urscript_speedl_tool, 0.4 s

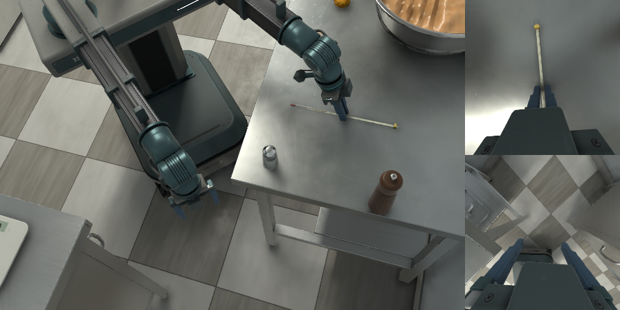R -221 1088 383, 0 100 0, -91 0 -41, 80. L 162 1078 623, 28 96 -10, -31 0 -95, 10. Camera 1093, -11 90 43, 99 12 0

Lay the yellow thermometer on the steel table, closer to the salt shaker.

speedl(in_tool([-0.001, 0.001, -0.014, 0.00, 0.00, 0.00]), a=5) # right
rq_move(0) # right
speedl(in_tool([0.003, 0.001, -0.014, 0.01, -0.01, 0.00]), a=5) # left
rq_move(233) # left
